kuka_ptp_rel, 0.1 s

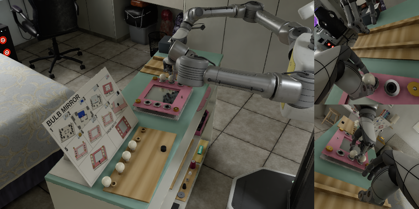R joints 71 68 -62 91 122 -55 -44, 696 -251 947, 6 16 -98, 30 94 17, 36, tips 14 25 134, 26 77 136, 6 76 135, -11 44 71. L joints 94 35 -93 98 69 -40 46, 675 -88 902, 0 0 -100, -64 77 0, 16, tips 15 -28 134, 16 -72 135, 7 -48 68, -11 -47 60. Torso joints 631. Base. Camera 243 1255 1740, 29 -76 -59, -93 -36 -1

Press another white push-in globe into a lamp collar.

R: GRIP(36.6)
L: GRIP(1.6)
L: SET_thumb({thumb_x -1.0, thumb_y 19.0, thumb_z 6.5})
L: SET_index({index_x -2.6, index_y -17.8, index_z 7.2})
